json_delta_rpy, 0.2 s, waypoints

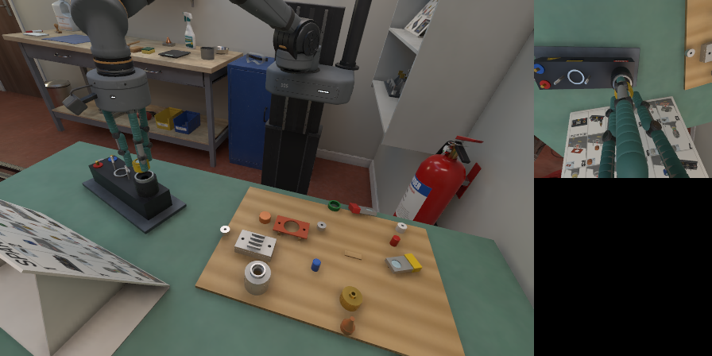R 598 -270 164, 0 0 -100, -41 91 0, 34. Base. Camera 1008 124 507, -78 -16 -60, -26 96 8

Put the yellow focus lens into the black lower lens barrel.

{"arm": {"position": {"x": -0.9, "y": -0.5, "z": -10.0}, "grip": 0.22}, "base": {"forward": 0.0, "left": -0.2, "turn_left": 0.0}}
